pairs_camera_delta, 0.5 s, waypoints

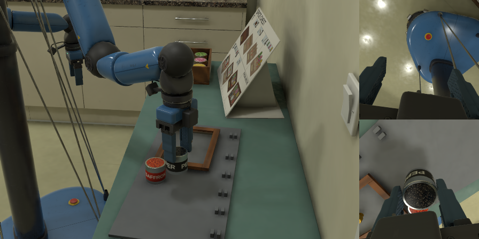R -4 74 1074, 1 90 44, -61 35 -71, 50. L -420 -171 1875, -1 89 46, 40 43 -81, 94. Base. Camera 1542, 1 -89 -46

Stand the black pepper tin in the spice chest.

R: position x=-5 y=-106 z=+163 rotation rx=-5.3 ry=+7.3 rz=-8.4 grip=-10 | L: position x=+0 y=+0 z=+0 rotation rx=-0.1 ry=+0.0 rz=+0.0 | base forward=+0 left=+0 turn_left=+0.0
